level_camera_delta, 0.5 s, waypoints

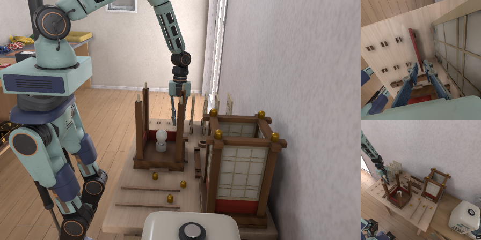R 14 543 1190, 0 99 -13, 100 0 -2, 21. Base. Camera 601, 2 41 91, 100 -4 0

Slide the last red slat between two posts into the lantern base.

R500500500501500501480 B500500500
